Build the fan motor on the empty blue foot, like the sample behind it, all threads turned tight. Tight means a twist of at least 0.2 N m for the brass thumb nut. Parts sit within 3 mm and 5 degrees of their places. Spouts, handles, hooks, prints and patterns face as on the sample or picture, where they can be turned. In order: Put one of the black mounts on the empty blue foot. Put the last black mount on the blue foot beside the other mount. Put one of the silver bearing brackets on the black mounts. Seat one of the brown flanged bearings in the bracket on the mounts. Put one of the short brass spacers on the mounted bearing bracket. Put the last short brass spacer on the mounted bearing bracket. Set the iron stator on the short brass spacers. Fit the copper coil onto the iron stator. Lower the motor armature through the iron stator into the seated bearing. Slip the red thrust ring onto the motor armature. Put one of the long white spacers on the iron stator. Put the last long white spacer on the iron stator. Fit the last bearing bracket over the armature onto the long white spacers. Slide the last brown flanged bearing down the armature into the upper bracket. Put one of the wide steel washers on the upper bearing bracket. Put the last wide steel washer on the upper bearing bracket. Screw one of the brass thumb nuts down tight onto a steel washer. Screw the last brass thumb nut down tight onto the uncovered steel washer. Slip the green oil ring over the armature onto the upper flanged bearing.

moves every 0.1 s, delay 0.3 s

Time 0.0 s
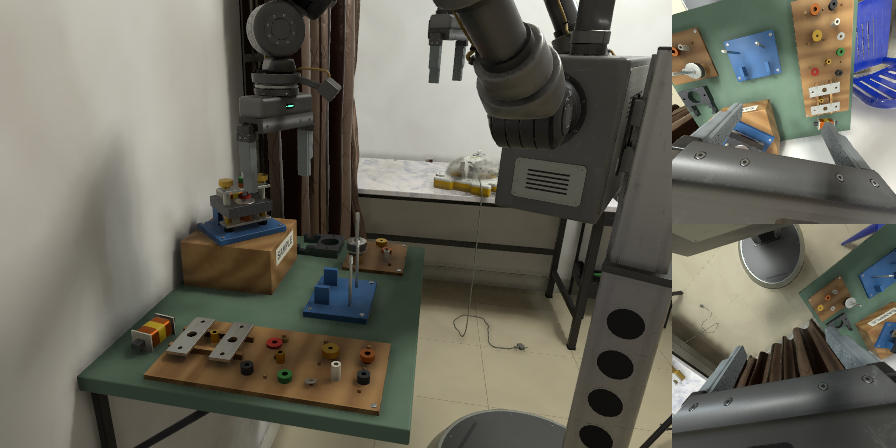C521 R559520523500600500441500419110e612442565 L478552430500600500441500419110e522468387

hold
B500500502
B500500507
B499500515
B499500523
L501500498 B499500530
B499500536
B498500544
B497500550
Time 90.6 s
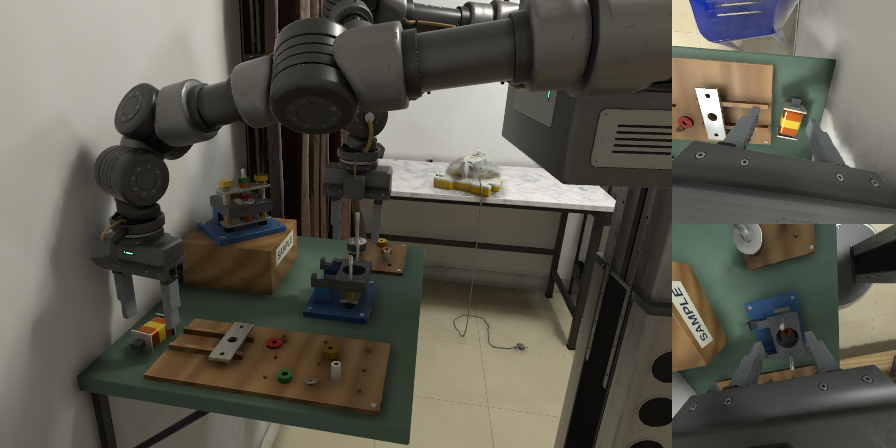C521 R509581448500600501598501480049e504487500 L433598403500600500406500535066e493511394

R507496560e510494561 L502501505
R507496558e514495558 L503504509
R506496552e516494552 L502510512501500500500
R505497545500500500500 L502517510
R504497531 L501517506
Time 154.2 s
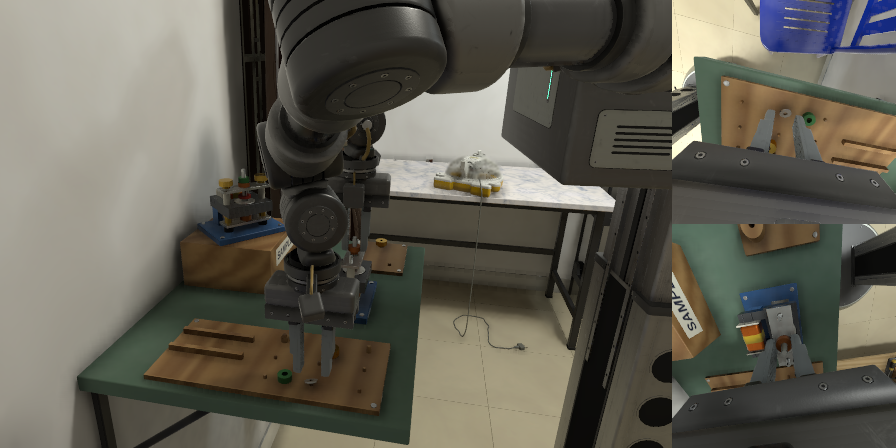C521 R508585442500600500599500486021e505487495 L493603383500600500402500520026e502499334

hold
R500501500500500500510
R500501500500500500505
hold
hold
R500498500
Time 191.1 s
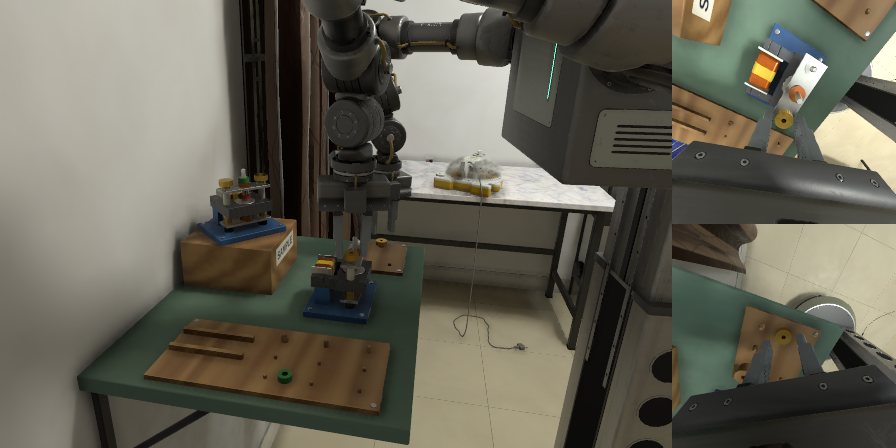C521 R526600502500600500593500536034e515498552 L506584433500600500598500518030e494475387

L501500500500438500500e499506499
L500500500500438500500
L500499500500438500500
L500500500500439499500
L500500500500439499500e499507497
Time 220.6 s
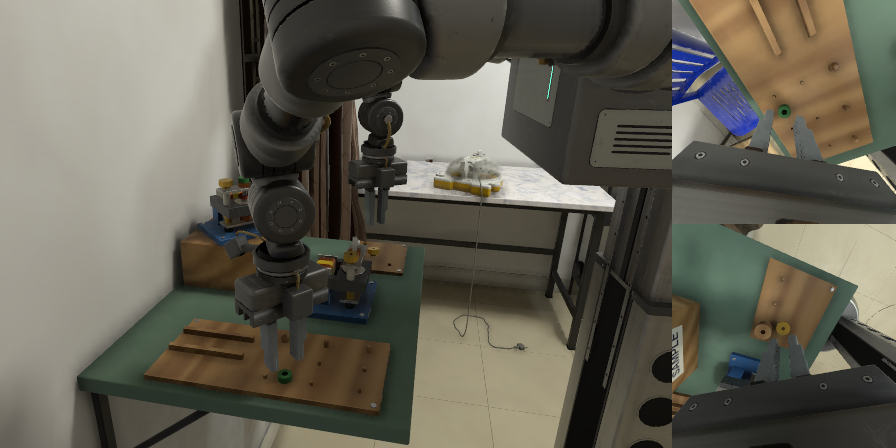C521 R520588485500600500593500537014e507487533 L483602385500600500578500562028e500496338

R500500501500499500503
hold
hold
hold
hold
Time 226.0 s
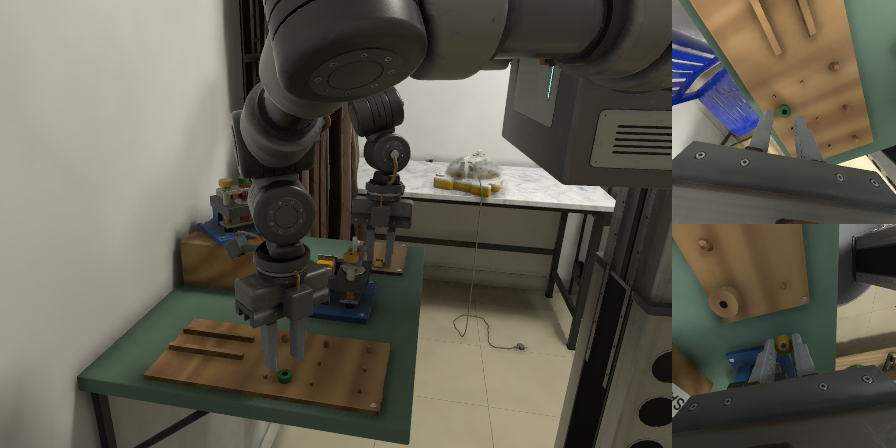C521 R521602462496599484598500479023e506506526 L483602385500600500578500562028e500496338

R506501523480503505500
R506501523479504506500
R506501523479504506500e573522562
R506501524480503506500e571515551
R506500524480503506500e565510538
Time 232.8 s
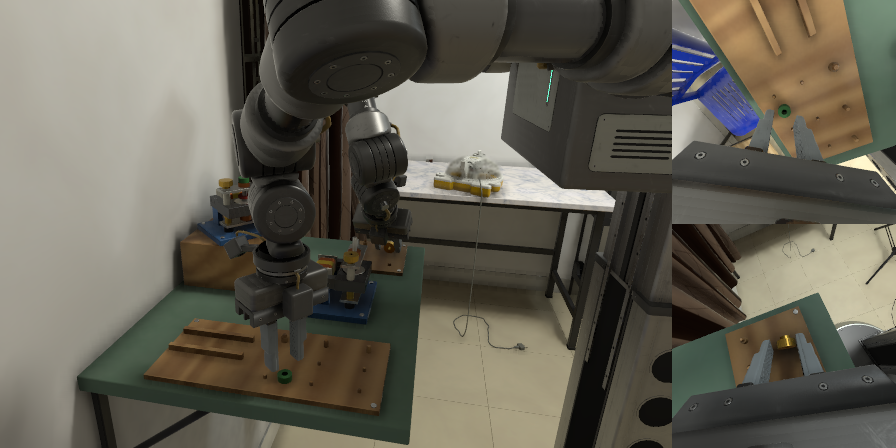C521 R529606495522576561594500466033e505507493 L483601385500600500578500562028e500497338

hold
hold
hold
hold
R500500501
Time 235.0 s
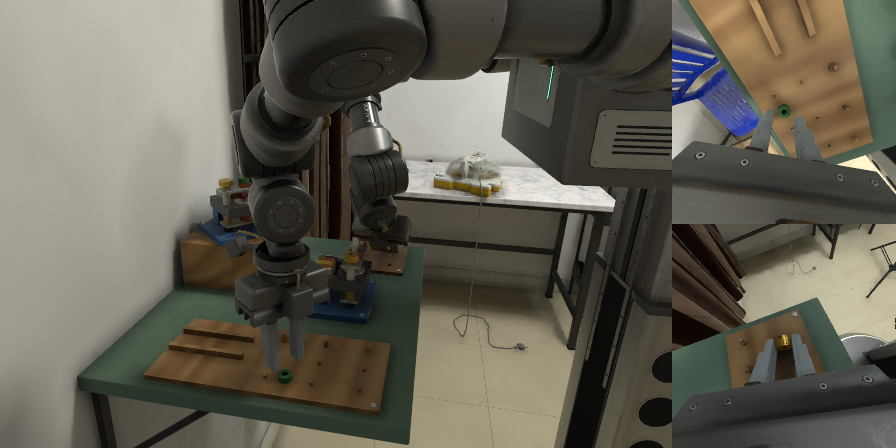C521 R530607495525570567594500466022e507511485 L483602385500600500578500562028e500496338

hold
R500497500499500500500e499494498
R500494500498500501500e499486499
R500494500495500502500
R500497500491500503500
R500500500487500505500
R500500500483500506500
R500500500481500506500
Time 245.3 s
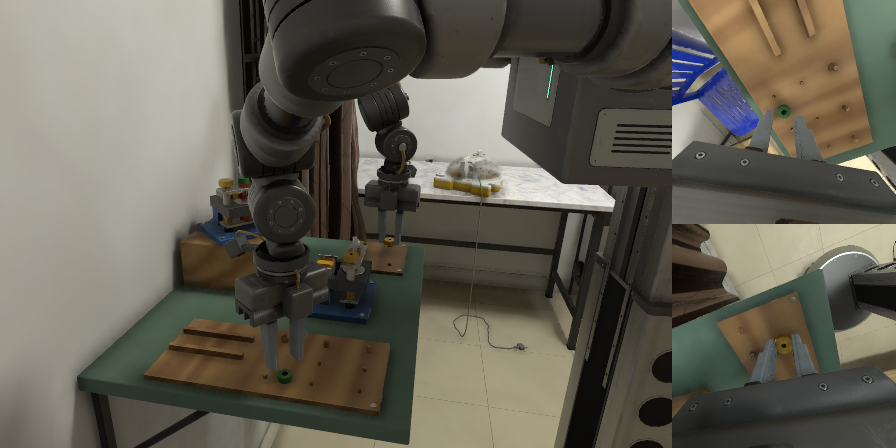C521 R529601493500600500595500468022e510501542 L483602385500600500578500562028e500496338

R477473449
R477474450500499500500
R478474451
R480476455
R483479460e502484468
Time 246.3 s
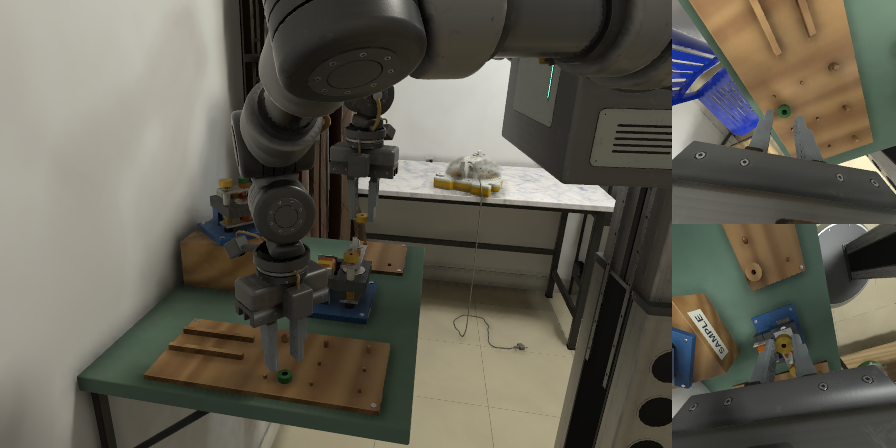C521 R511574452500600500595500469022e506477506 L483602385500600500578500562028e500496338

hold
hold
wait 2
R500500501
hold
R500500501
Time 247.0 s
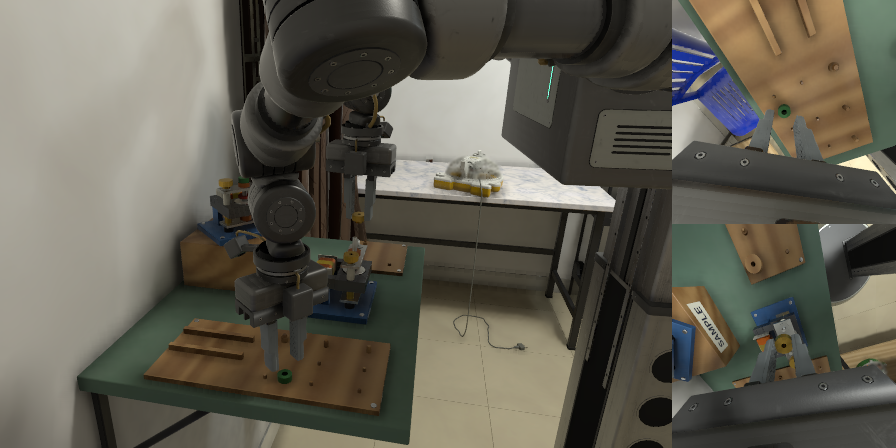C521 R510573450500600500595500469022e506476504 L483602385500600500578500562028e500496338

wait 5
R500505500
R500510500
R500515500
R500517500
R500515500
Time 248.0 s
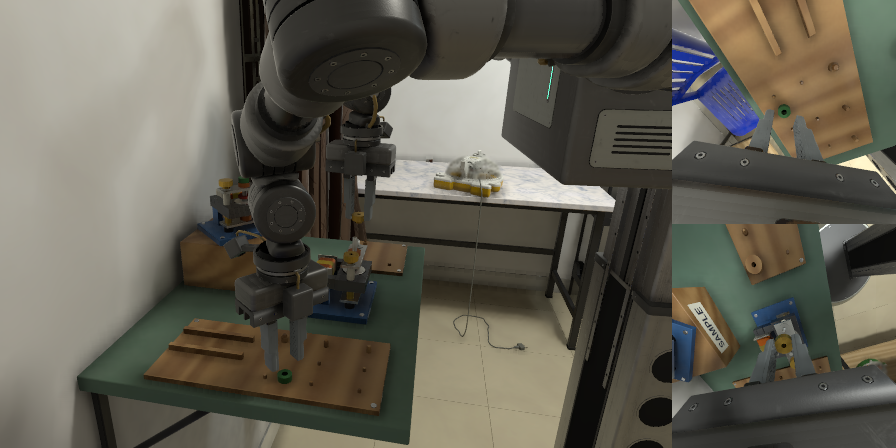C521 R510574450500600500595500469022e506477504 L483602385500600500578500562028e500496338

R500512500
R500508500
R501507500
hold
hold
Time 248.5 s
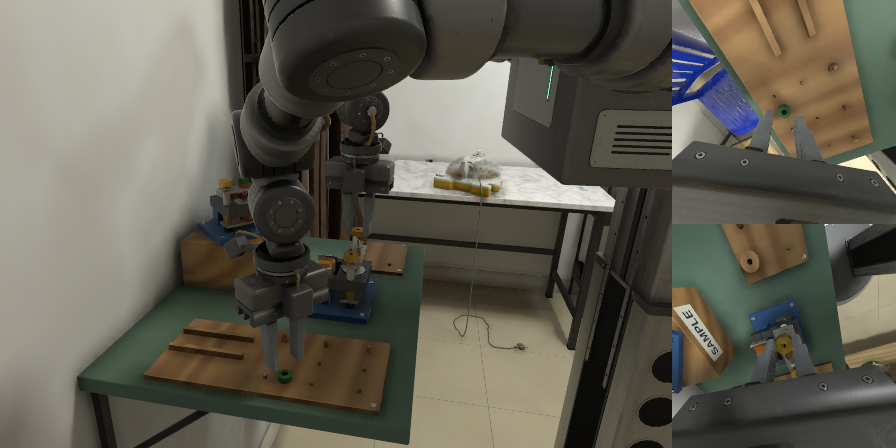C521 R510581450500600500595500469022e505483504 L483602385500600500578500562028e500496338

R500500500
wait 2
R500501500
R500503501499504500500
R501503501499523500500
R501501500500541500500e499507502
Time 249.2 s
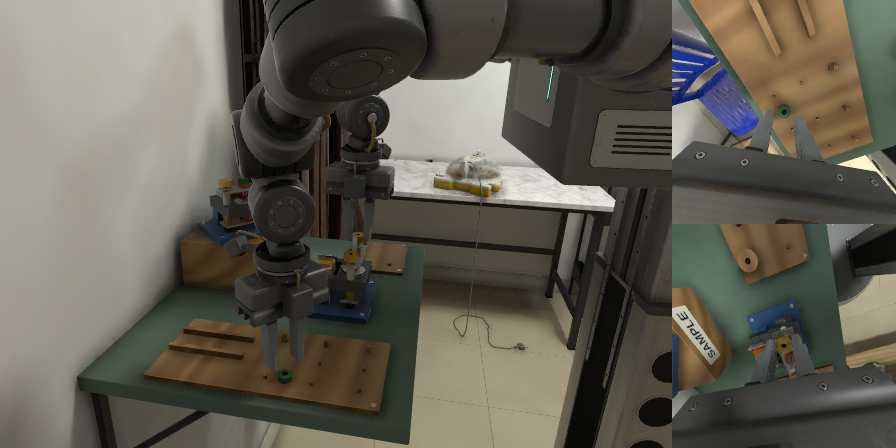C521 R510583450500600500595500469022e504484503 L483602385500600500578500562028e500496338

R500500501500535500500
R501500501500516500500
hold
hold
R501500501500479500510
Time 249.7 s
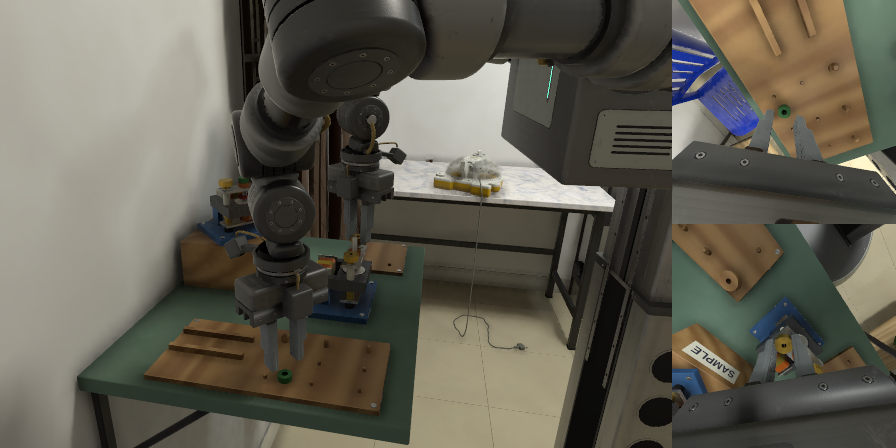C521 R510584450500600500575500434022e504487504 L483602385500600500578500562028e500496338

R501500501500457500508
R501500501500444500500e502489494
R500500500500442500500
R500500499500442500500
R500500500500442500500
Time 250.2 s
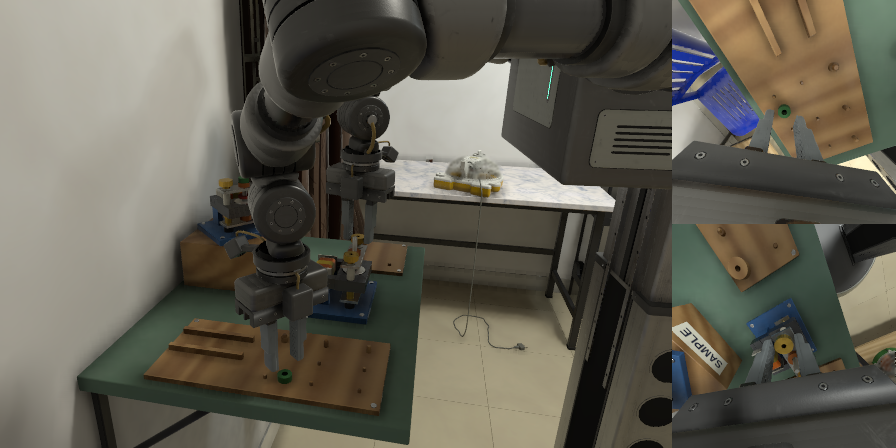C521 R510584450500600499593500464030e504486504 L483602385500600500578500562028e500496338

R500500500500443500500e503487492
R500500501500443500500
R500499500500442500500
R501500500500442500500
R500500500500443500500
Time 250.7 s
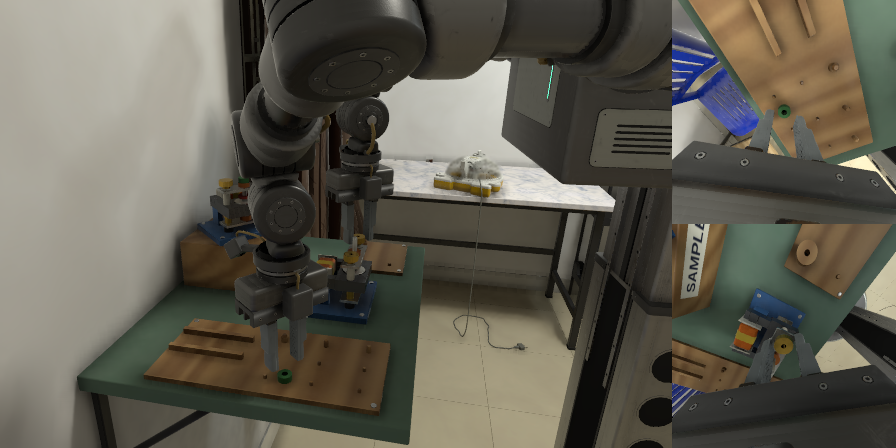C521 R510584450500600500583500556030e505481502 L483602385500600500578500562028e500496338

R500500500500443500500e503489493
R500499500500443500500
R500499500500443500500
R501500500500443500500
R500500501500443500500e501497498
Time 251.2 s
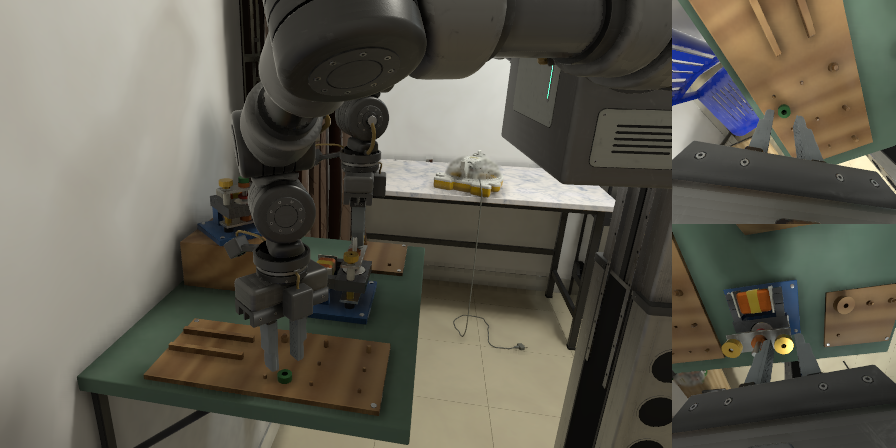C521 R510584450501600500500500600030e506476498 L483602385500600500578500562028e500496338

R500500501500442500500
R500500501500443500500e500499500
R500500500500443500500e499502502
R501500499500443500500
R500500500500442500500
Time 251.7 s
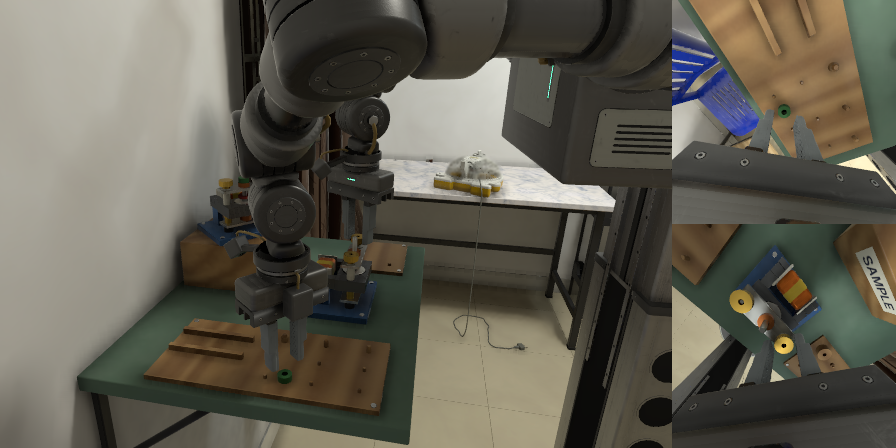C521 R510584451500600501417500556030e507473496 L483602385500600500578500562028e500496338

R500500500500443500500e499501503
R500500500500443499500
R500500500500444499500
R499500501500443500500e500500501
R501500500500442500500
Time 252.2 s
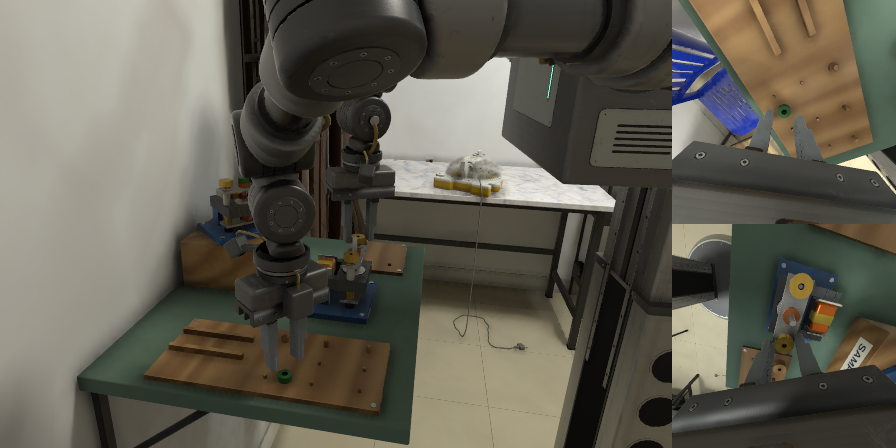C521 R510584450500600500407500463030e508472496 L483602385500600500578500562028e500496338

R501500499500442500500
R500499500500447500484
R500499500500464500500
R500499501500488500500
R500499501500520500500
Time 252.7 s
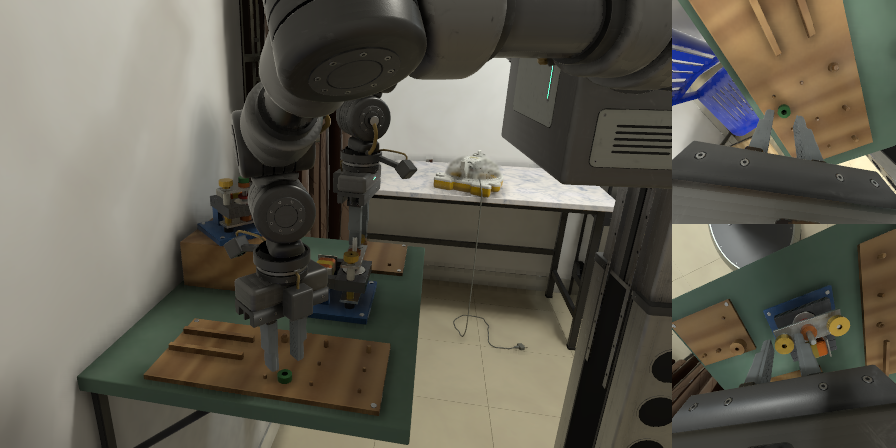C521 R510584450500600500477500403030e508472495 L483602385500600500578500562028e500496338

R500499501500545500500
R500499501500558500500
R500499501500561500500
R500499501500560500500e497508507
R500499501500561500500
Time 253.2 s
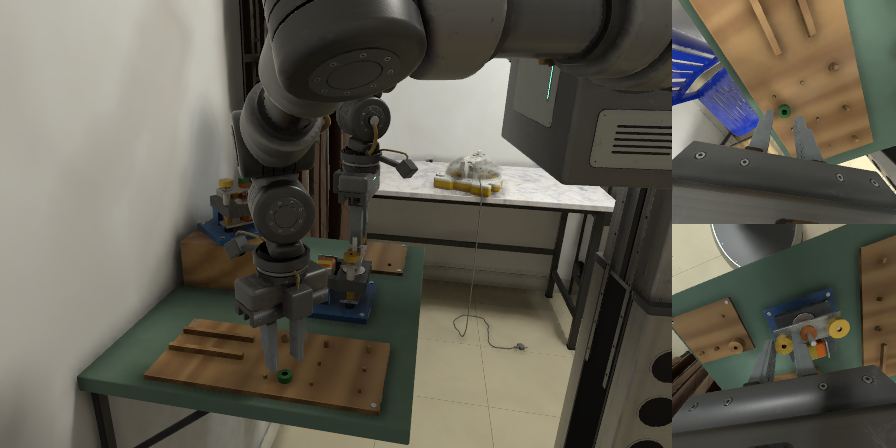C521 R510584450500600500462500408024e508472496 L483602385500600500578500562028e500496338

R500499501500560500500
R500499501500561500500
R500499501500561500500
R500499501500561500500e498508506
R500498501500561500500
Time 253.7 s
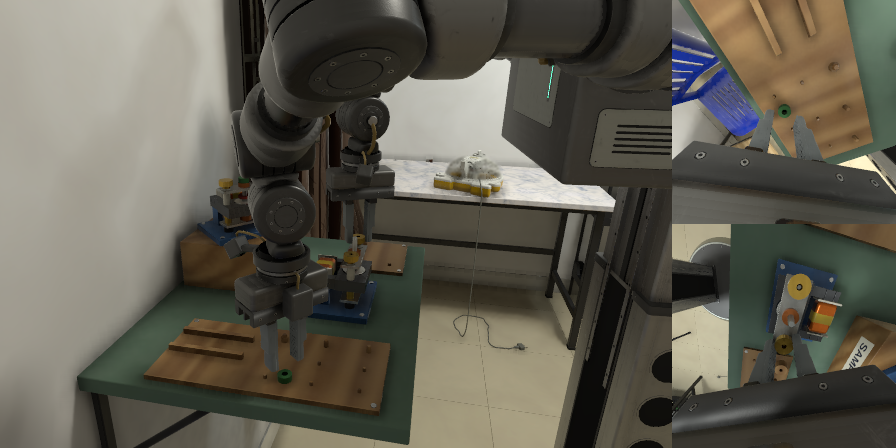C521 R510584450500600500403500475024e506478499 L483602385500600500578500562028e500496338

R501498501500561500500
R501498501500560500500
R501498501500560500500
R501498501500560500500e499507504
R501498501500560500500
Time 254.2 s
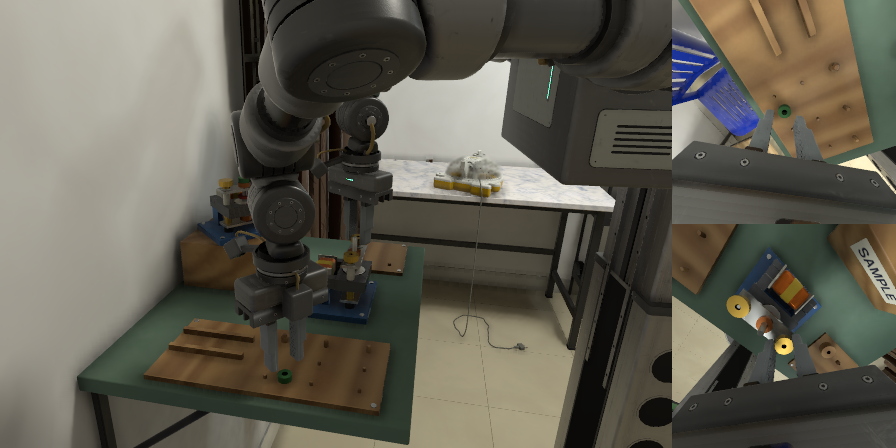C521 R510584450500600500437500577024e505483503 L483602385500600500578500562028e500496338

R501498501500560500500
R501498500500561500500
R501498500500561500500e500499499
R501498500500562500500e501494496
R501498500500561500500
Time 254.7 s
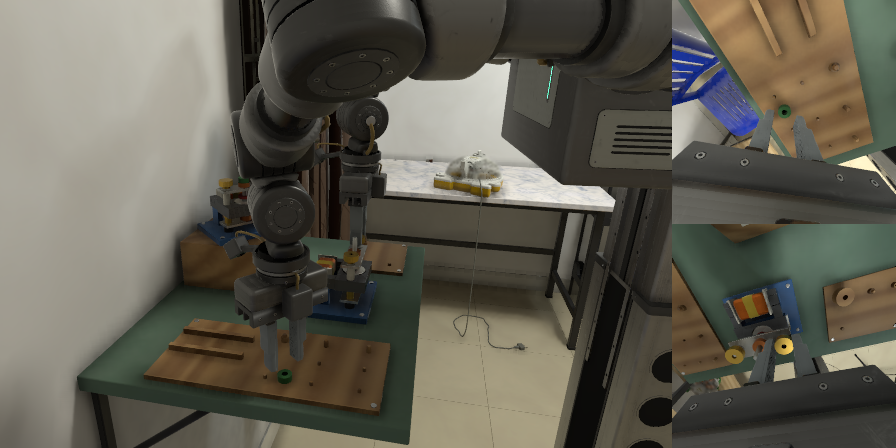C521 R510584450500600500523500597024e504488505 L483602385500600500578500562028e500496338

R501498500500560500500e500499501
R501498500500560500500e500496500
R501498500500561500500
R500498500500561500500e500504501
R500498500500561500500e500497500
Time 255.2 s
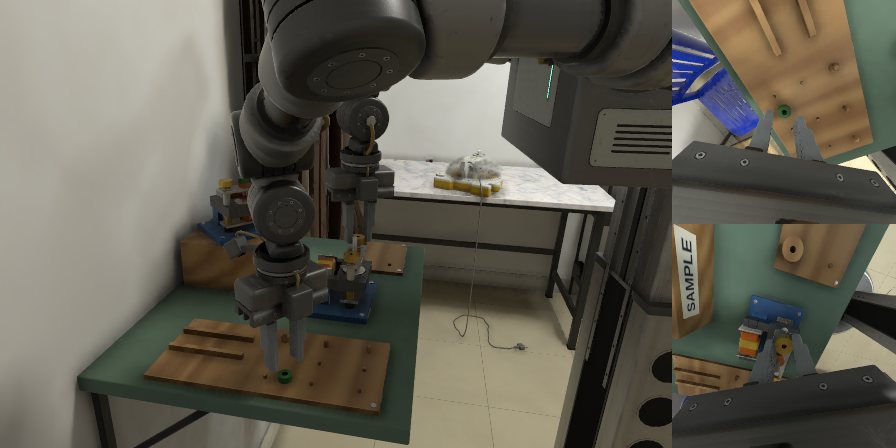C521 R510584451500600500598500521024e504489505 L483602385500600500578500562028e500496338

R500498500500561500500e500495500
R500498500500558500500
R500498500500538500500
R500498500500516500500
R500498500500503500500
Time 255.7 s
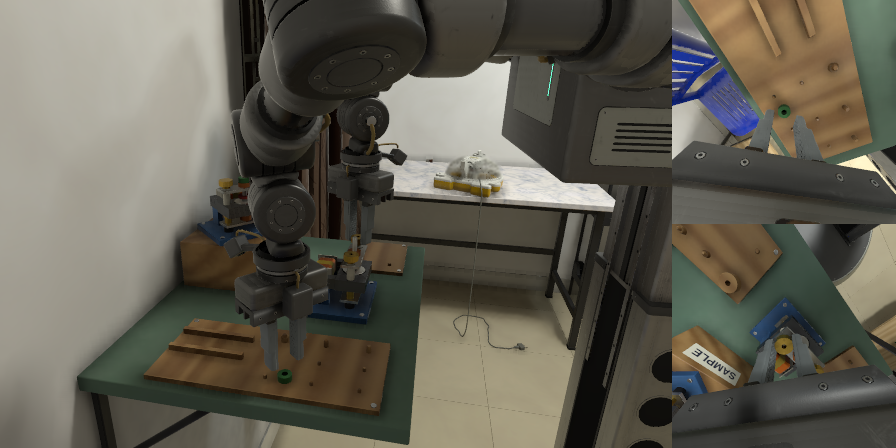C521 R510584450500600500575500434024e504489505 L483601385500600500578500562028e500496338

hold
hold
R500498500500478500510
R500498500500457500506e501488498
R500498500500444500500
R500498500500443500500
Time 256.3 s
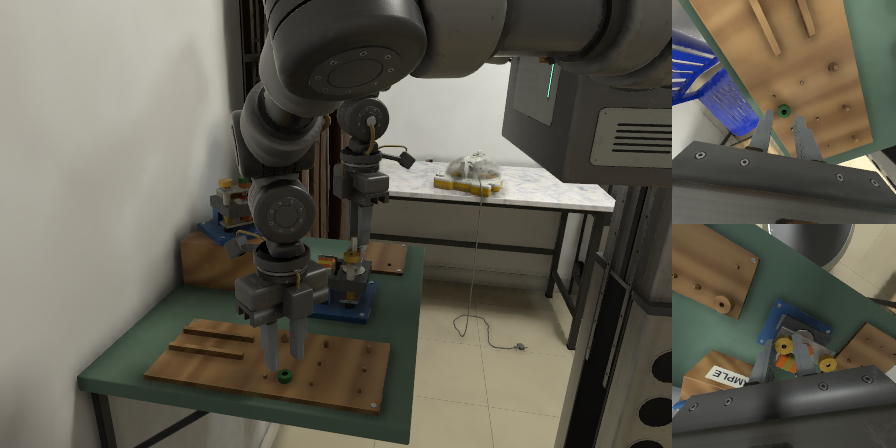C521 R510584450500600500549500413024e504490505 L483602385500600500578500562028e500496338

R501500500500442500500
R500500501500443500500e502489495
R500500501500442500500
R500499500500442500500
R501500500500443500500e502489494
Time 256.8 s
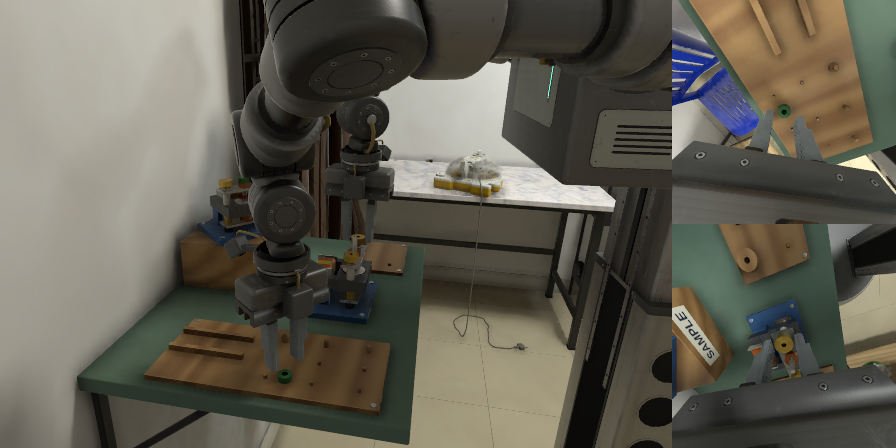C521 R510584450500600500595500469030e504486504 L483602385500600500578500562028e500496338

R500500500500443500500
R500500500500443500500
R501500500500443500500
R501500500500443500500e503488494
R500499500500443500500
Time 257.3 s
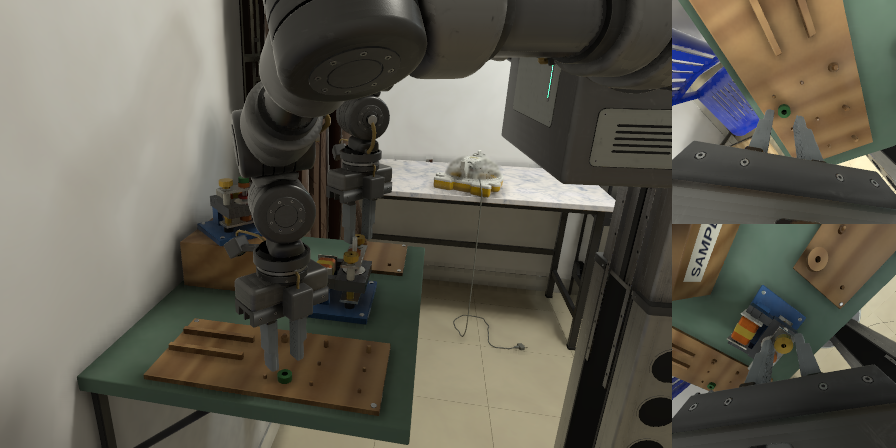C521 R510584451500600500572500569030e505480501 L483602385500600500578500562028e500496338

R500499500500443500500
R500499500500443500500
R500500500500443500500e504489492
R500500500500443500500
R500500501500442500500e501498498
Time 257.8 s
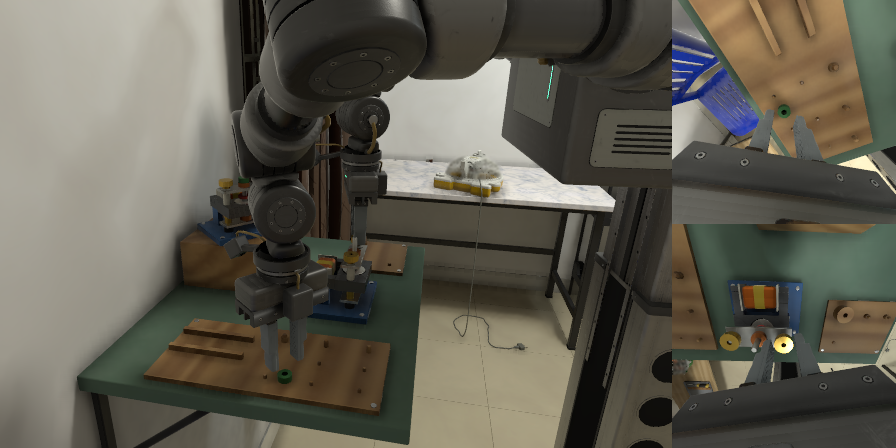C521 R510584450500600500484500599030e507475498 L483602385500600500578500562028e500496338

R501500500500443500500
R500500500500443500500e500499500
R500500501500443500500e499502502
R500500500500443500500
R500500500500443500500
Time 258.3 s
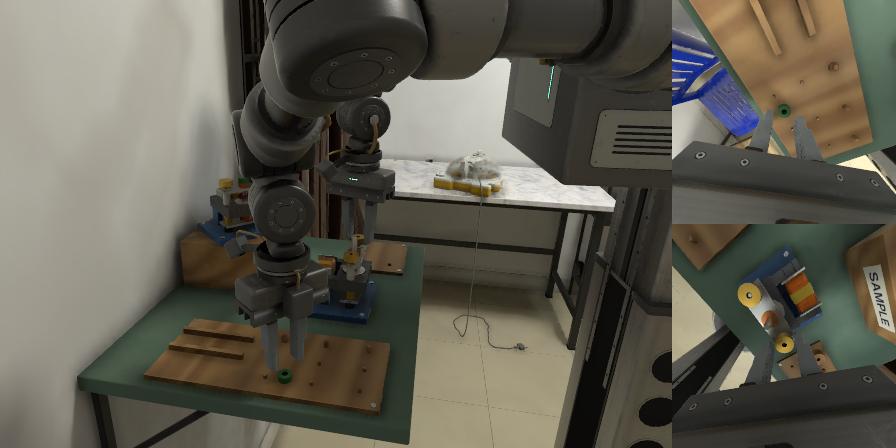C521 R510584450500600500410500543030e508472496 L483602385500600500578500562028e500496338

R500500500500443500500e500501500
R500499500500443499500
R500500500500442499500e500500501
R500500501500446500500e499502502
R501500500500464500500
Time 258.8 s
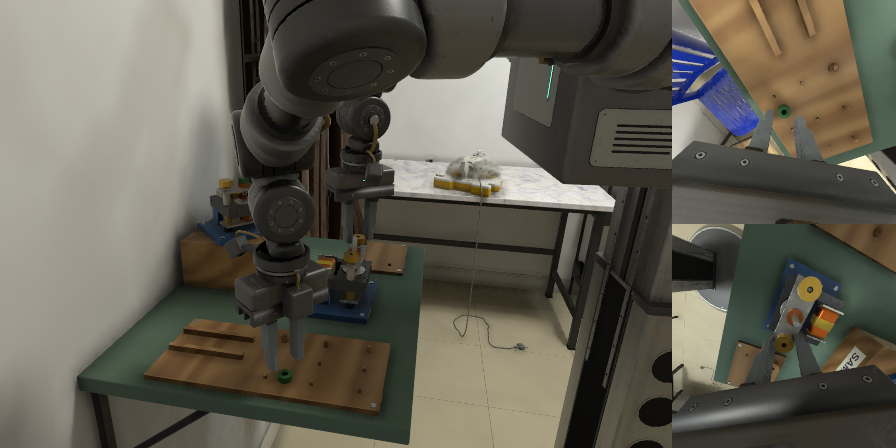C521 R510584450500600500413500450030e508472496 L483602385500600500578500562028e500496338

hold
hold
R500500500500500500484
hold
hold
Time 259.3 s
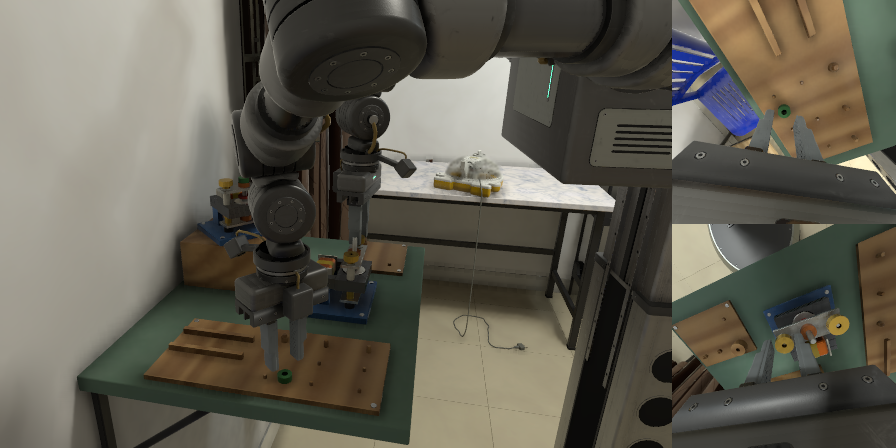C521 R510584451500600500467500406030e507473496 L483602385500600500578500562028e500496338

hold
R500500501500504500500
R500500501500522500500
R500500501500542500500
R500501500500554500500
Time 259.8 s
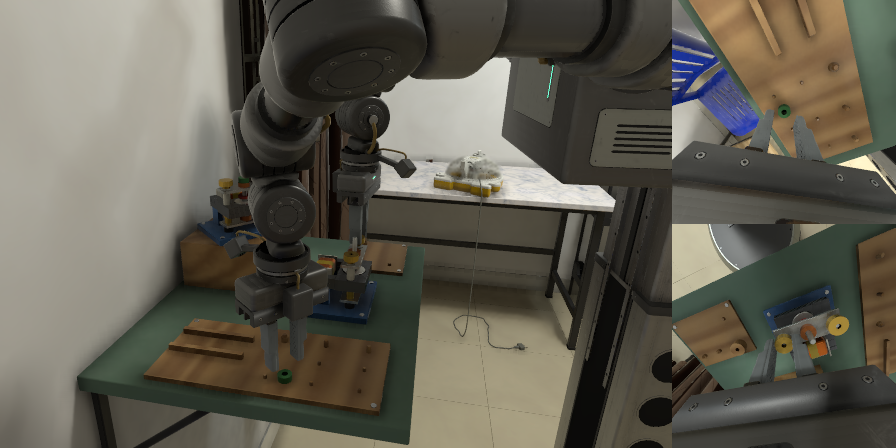C521 R510584450500600500467500406023e507473496 L483602385500600500578500562028e500496338

R500500500500557500500
R500500500500557500500
R500500500500558500500
R500500500500557500500
R500500501500558500500e498510505
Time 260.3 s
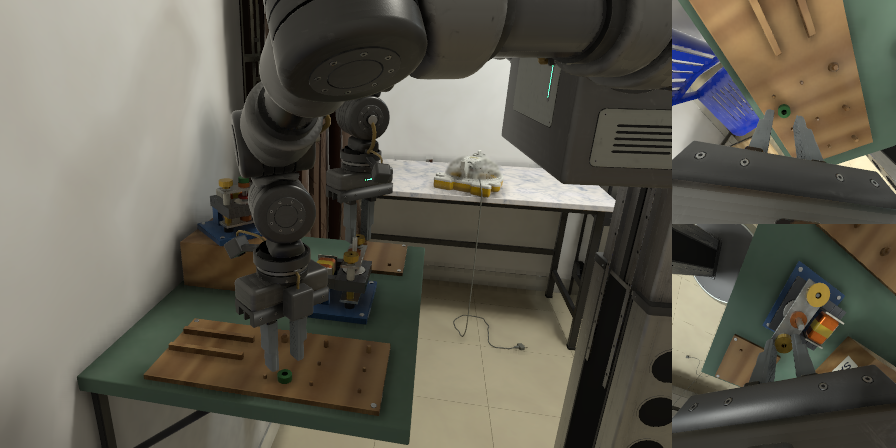C521 R510584450500600500411500454022e506477499 L483602385500600500578500562028e500496338

R500500501500557500500
R500500501500557500500
R500500501500557500500
R500500500500557500500e499507502
R500500500500557500500
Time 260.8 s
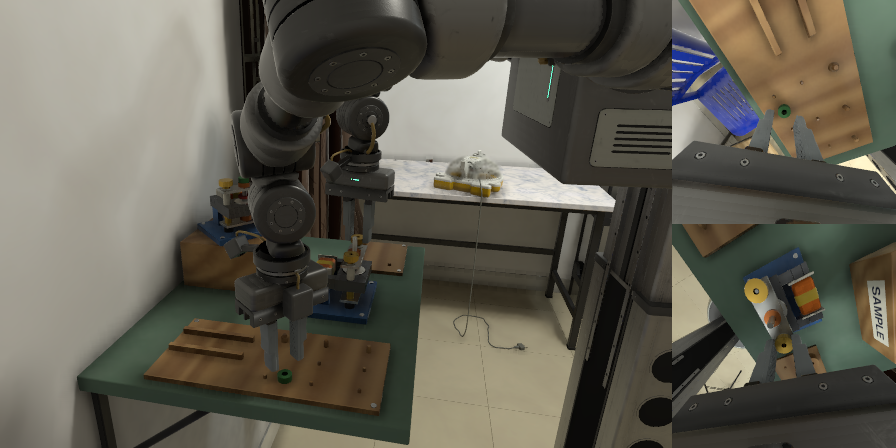C521 R510584450500600500412500547022e505482502 L483602385500600500578500562028e500496338

R500500500500558500500
R500500500500558500500
R500500500500558500500
R500500500500558500500e499506503
R500500500500558500500e500496500
